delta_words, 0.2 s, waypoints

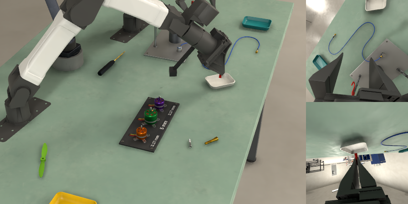R 203 813 1283, 75 65 17, -22 0 98, 4. L 166 736 1502, 38 88 -28, -92 33 -19, 75. Camera 857, 0 58 81, 100 0 0

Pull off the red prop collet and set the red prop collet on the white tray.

R right 3 down 9 away 1 tipaway 0 close 4 L right 0
